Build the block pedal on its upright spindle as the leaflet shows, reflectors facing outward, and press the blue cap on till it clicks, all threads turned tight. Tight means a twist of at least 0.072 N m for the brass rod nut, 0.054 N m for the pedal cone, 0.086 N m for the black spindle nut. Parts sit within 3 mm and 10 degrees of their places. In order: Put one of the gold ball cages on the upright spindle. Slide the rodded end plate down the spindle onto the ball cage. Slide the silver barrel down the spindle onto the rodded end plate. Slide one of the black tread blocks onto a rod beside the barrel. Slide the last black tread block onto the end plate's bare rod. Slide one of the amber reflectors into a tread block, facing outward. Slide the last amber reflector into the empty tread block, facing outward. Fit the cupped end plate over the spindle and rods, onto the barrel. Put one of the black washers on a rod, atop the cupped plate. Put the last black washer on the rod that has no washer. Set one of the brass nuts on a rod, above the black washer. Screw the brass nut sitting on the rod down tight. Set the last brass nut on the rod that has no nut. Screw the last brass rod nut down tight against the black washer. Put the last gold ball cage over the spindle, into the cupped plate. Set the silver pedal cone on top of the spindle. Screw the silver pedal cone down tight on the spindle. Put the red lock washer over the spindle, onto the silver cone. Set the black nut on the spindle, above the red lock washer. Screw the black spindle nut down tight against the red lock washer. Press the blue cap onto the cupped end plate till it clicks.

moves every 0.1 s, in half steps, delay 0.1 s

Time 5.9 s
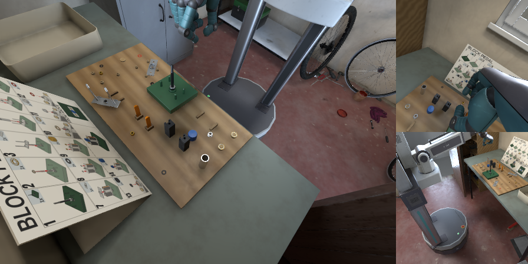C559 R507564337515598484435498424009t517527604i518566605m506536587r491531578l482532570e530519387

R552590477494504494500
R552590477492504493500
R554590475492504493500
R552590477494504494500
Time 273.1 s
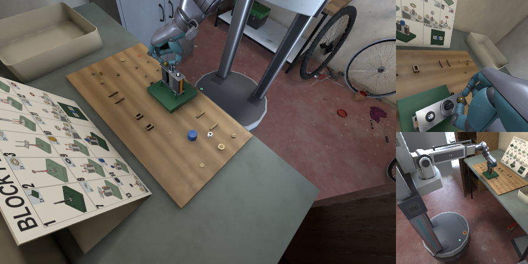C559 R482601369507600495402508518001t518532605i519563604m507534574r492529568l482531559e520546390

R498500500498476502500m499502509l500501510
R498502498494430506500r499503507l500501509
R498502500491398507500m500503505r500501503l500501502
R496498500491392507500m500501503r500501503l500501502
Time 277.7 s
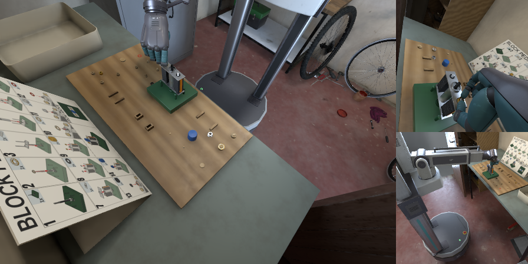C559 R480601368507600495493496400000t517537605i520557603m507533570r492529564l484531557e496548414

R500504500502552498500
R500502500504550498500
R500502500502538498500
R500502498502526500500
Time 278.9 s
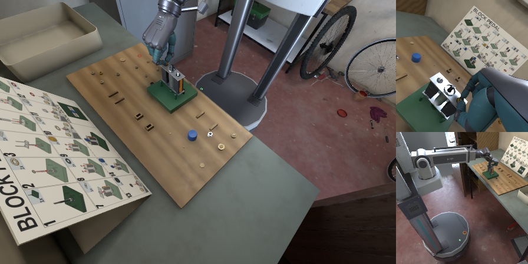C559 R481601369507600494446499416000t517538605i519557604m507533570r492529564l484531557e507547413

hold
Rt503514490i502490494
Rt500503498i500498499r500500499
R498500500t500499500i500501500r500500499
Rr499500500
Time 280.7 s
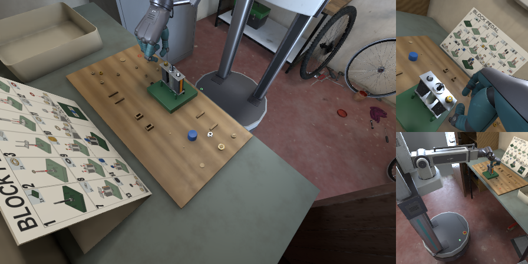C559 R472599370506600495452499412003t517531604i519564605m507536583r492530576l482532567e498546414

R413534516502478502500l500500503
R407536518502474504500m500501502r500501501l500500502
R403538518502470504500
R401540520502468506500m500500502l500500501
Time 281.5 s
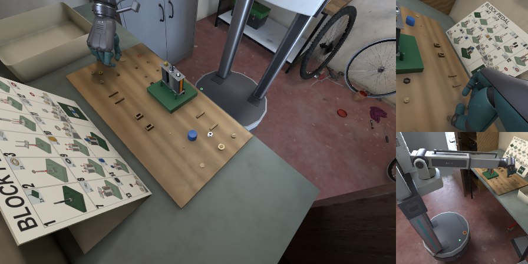C559 R432615378502600498492499400003t517531604i519564605m506536587r492532578l482532570e451560417

R423536515500480504500
R437534512500484502500
R459530507500490502500
R478526505500494502500
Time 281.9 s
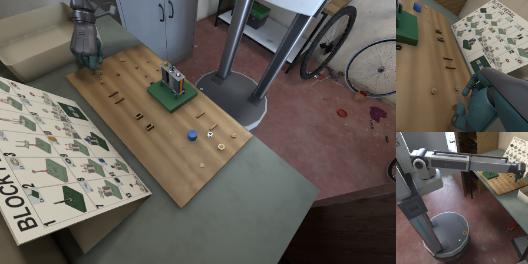C559 R418622381501600498504498400003t517531604i519564605m506536587r492532578l482532570e435567418

R492516501
hold
hold
hold
hold
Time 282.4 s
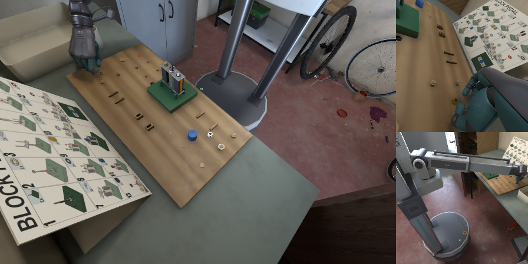C559 R417624381500600498505498400003t517531604i519564605m506536587r492532578l482532570e434569419

hold
R500498500
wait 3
R502508498500498500500
R504518496
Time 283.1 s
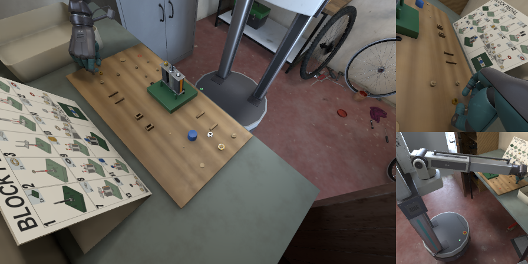C559 R418624381500600498505498400003t517531604i519564605m506536587r492532578l482532570e434569419

R502522496500498500500
R500520498500498500500
R500518498
R500514498
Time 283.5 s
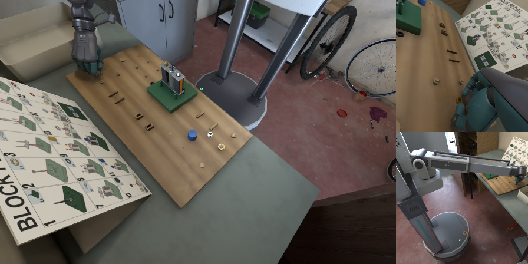C559 R418629381500600498507498400003t517531604i519564605m506536587r492532578l482532570e434573418

hold
R500502500
Rt500502500i499499500
Rt500505500i500496500
hold
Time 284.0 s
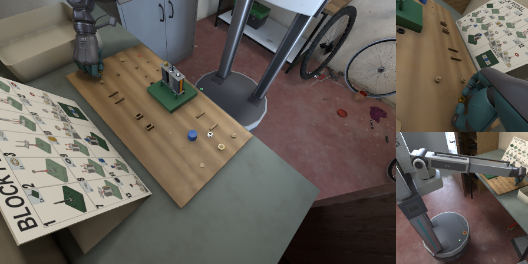C559 R418630380500600498507498400001t517533604i518563604m506536587r492532578l482532570e434574418

Ri500496500
Ri501495499
Rt500498499i500498499r500499499
Rt500499499m500499497r500499496l501500498
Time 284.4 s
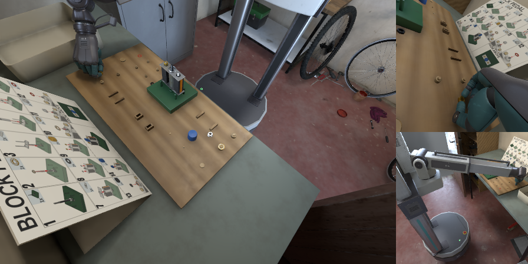C559 R418630380500600498507498400000t517535604i519559604m506536587r492532578l482532570e434574418

Rt501502499i501498499m500498496l501500497
Rt501503499m500498496r500499496l501499497
Ri500498499m500499496r500499496l501500497
Rr500499496
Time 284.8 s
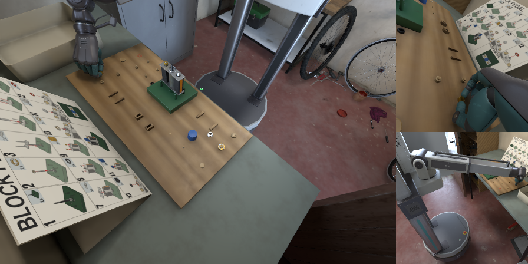C559 R418630381500600498507498400000t518535604i519559604m507534582r492530574l482531567e434574418

hold
R500494498m500500499
R500488498
R504482498
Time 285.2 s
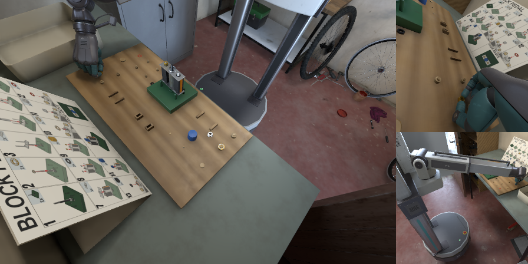C559 R418629380500600498507498400000t518536604i519559604m507534580r492530572l483532565e434573418

R508476499
R516470495
R527468490
R537466486
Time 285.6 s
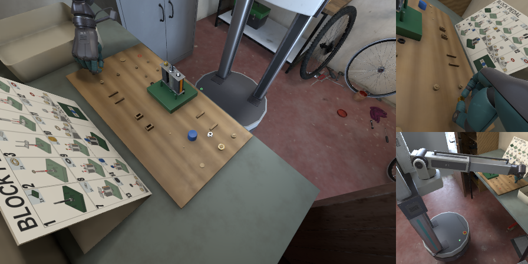C559 R422623379500600498507498400000t518536604i519559604m507534580r492530572l483532565e438567417

R545466483
R553462481
R559456480
R566452478
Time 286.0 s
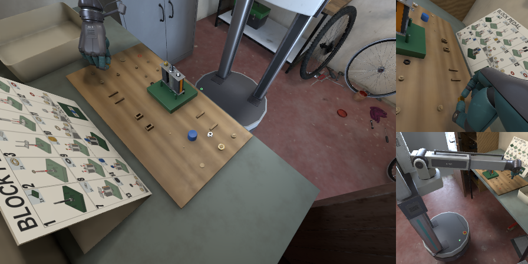C559 R433615376500600498507498400000t518536604i519559604m507534580r492530572l483532565e449560415

R572450475
R578444473
R582440471
R584438471
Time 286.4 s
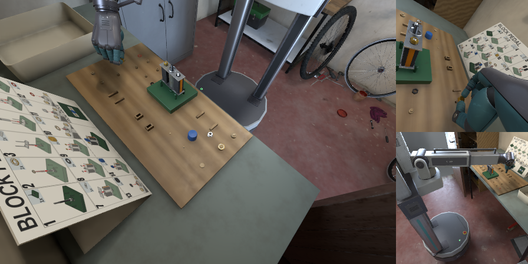C559 R449603370500600498507498400000t518536604i519559604m507534580r492530572l483532565e465550411

R586438472
R590446470
R596458468
R596478466
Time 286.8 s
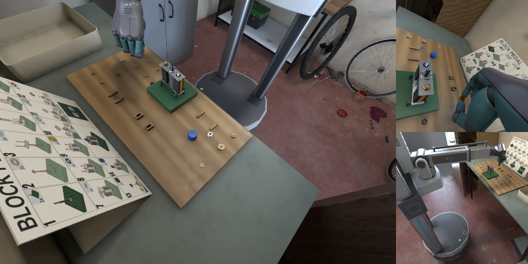C559 R468591364500600498507499400000t518536604i519559604m507534580r492530572l483532565e483540407

R596496466
R584512471500498498500
R570520476
R547524485
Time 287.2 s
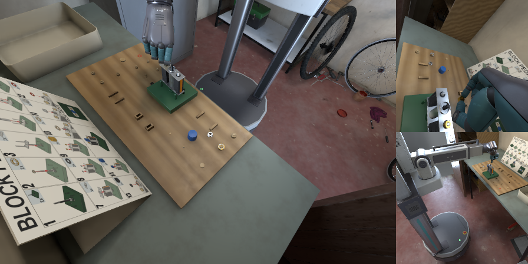C559 R487593358500600499508499400000t518536604i519559604m507534580r492530572l483532565e499541403

R527522492
R510514495
R502506498
hold
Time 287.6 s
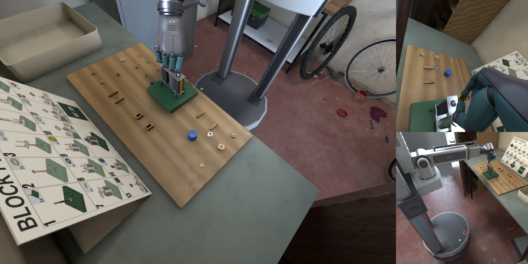C559 R490596357500600499508499400000t518536604i519559604m507534580r492530572l483532565e502543402

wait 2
Rt499501499
hold
R496500500
hold
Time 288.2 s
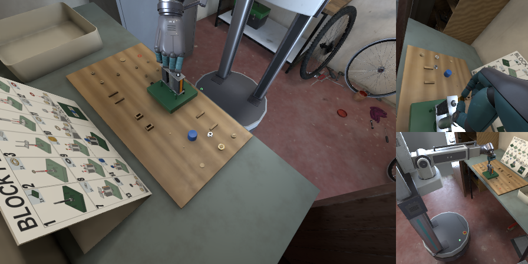C559 R490596357500600498508498400000t517536604i519559604m507534580r492530572l483532565e502543403

hold
hold
R500504498
R500508498
R502510500
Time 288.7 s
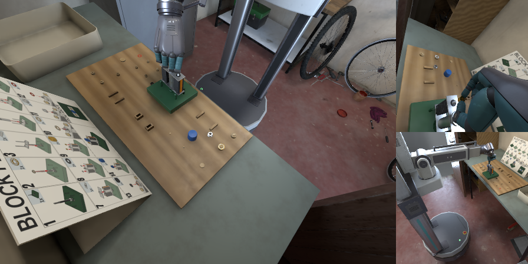C559 R490596357500600498508498400000t517536604i519559604m507534580r492530572l483532565e502544402

R502510500
R502510500
R500510500
R498510500
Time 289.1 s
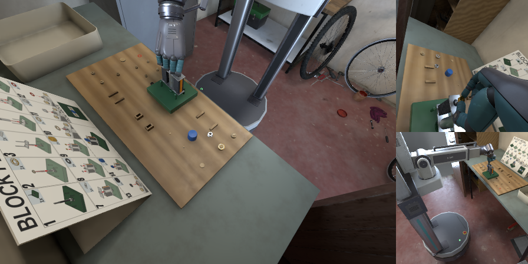C559 R491598357500600498508498400000t517536604i519559604m507534580r492530572l483532565e502545403

R498510500
R498508500
R498508500
hold
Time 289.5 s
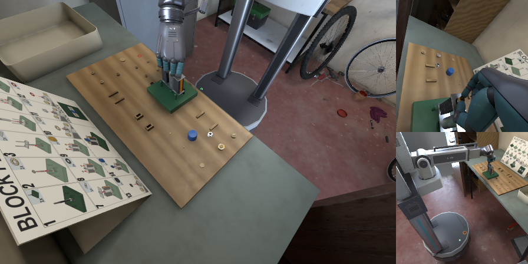C559 R491600357500600498508498400000t517536604i519559604m507534580r492530572l483532565e502547403

hold
hold
R500502502502548500500t500503499i501495498l501500500
R500502502504594500500t500506497i501493496m500499497r500500496l501499498
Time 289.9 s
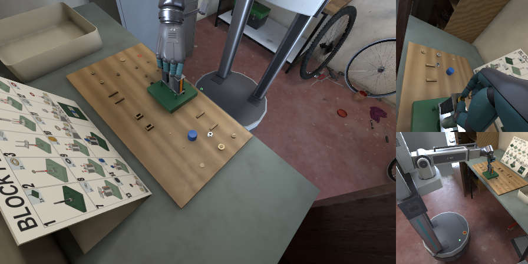C559 R491601357500600499495499400000t517536603i519559604m507534580r492530572l483532565e505547403

R504500502502608500500t501507496i502492495m500499496r500499496l501500496
R502500500500604500500t501508496i502492495m500499496r500499496l501500496
R502500500498602502500m500499496r500499496l501500496
R502500498500602502500i501492496m500499496r500499496l501500497
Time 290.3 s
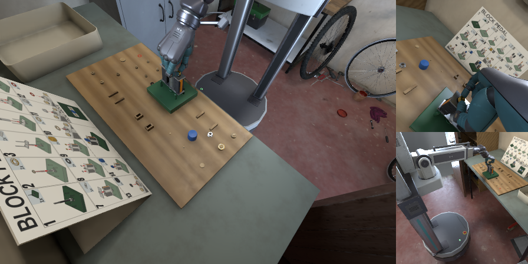C559 R491601358501600500427501431000t517537604i520558603m507533576r492529568l483531560e522547400

R502500498500604502500m500499496r500500496l501500497
R502500498502610502500m500499496r500500497
R502502496502618502500t501504498i501495498m500500499r500500499l501500500
R500502496502618500500t500501500i501499500m500500502r500500501l500500501
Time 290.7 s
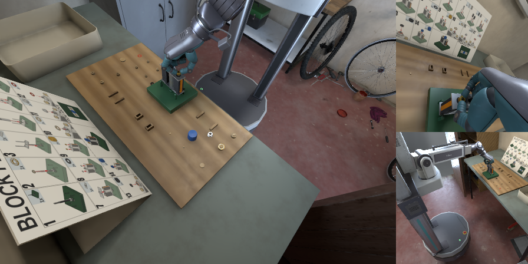C559 R492601358501600499400501504000t516537604i519559604m507532572r492529565l483531557e531547383

R500500496502596500500t500499500i501500500r500500502
R500500498502552502500i500501500l500500501
R500502498502516500500t501498499
Rt500498500i499501500
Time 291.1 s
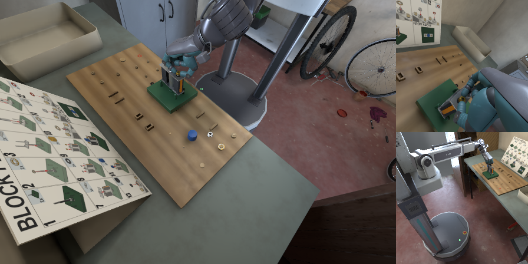C559 R492601358500600499411500546000t516536604i520561605m507532574r493529567l483531558e529547371

Rt500496502i499502500
R498500500t500498500i500500499
R498500500506470504500i500501499
R498500502515426509500t500501499
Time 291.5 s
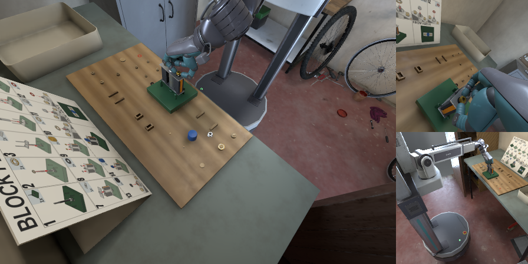C559 R492601358499600501408499539000t516533604i519561604m507532574r493529567l483531558e530547372

R498500502516394507500
R496498502510386499500m500501502r500500502l500500502
R496498502506388494500i500500501
R494498500504390494500m500501503l500500502
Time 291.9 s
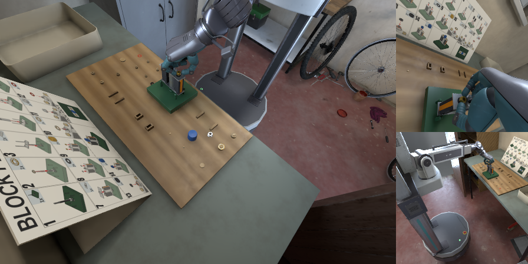C559 R492601358495600508407498462000t516533604i519562604m507533575r493528568l483531560e530547389

R494498500504392494500l500500502
R494498500504398494500t501500500m500501504r499501503l500500504
R494498498503396492500t501502500i499498499m499503510r499503509l499502510
R494498496505392490500t501505500i500495499
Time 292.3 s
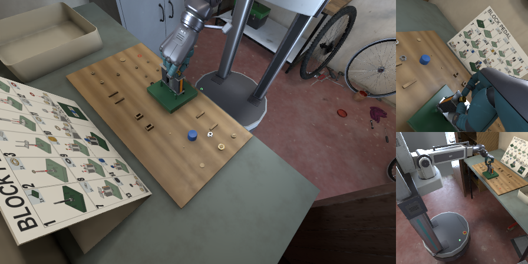C559 R491601358494599508459505409000t517534604i519562605m507534580r492529572l483531564e518546400

R494498496505394492500
R494498496500426494500t501500500i500499500m500501502
R496500498498474496500t500503497i500498498m500500499r500499498l501500500
R498500502498538500500t501506495i501495496m501498496r500499496l501499496
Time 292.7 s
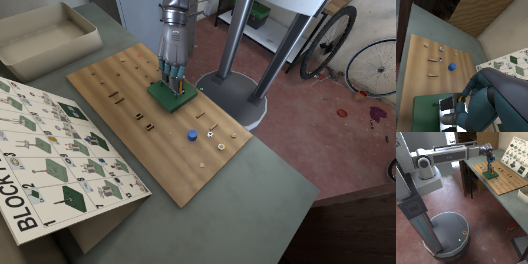C559 R491601357493600507509507401000t518535604i519560604m506536586r492531578l482533570e505545399

R500500504496590504500i501495497l502499496
R502500502492608505500t501505497i501496498m500498496r500499496l502499496
R502498500491608507500t501505498i501495498m500498496r500499496l502500496
R502498500493606510500t500506497m500498496r500499496l501499496
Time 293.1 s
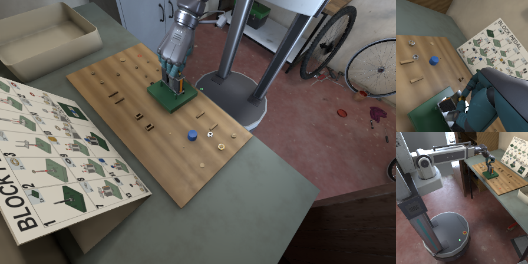C559 R491601358495600507443503418000t518536603i519559603m506534581r492530574l483531565e521546399

R502498500493606510500i501494497m500499496r500499496l501499496
R502500498493608510500t500508497i501492496m500499496r500499496l500499496
R502500498493614510500m500499496r500499496
R502500498493620510500t501504498i501496498m500499499r500500499l500500499
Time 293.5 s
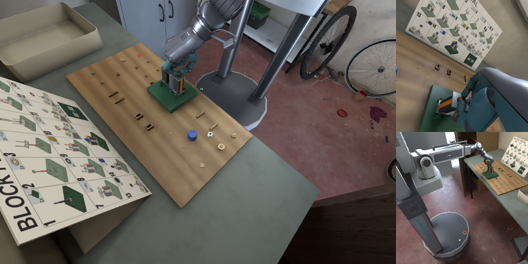C559 R492601358495600506402496483000t517537603i519559604m507532577r492529569l483530560e532548385

R500500498495620510500t501500500i500501500m500500502r500501502l500500502
R500500498497594508500t500499500m500501503
R500498498500550504500t500499500i500501500
Rt500498500
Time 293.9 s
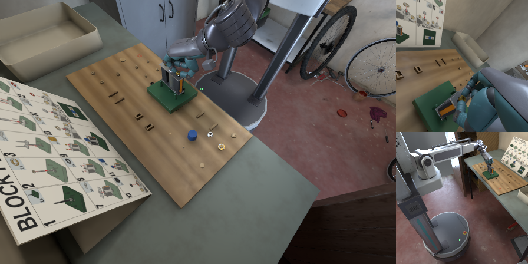C559 R492601358493600506411492544000t517536603i519561604m507532578r492530571l483530561e532549370

Rt500498500i500501500
R498500500t501497501i500502500
R498500500502474498500t500499500i500501500
R496500500504430494500
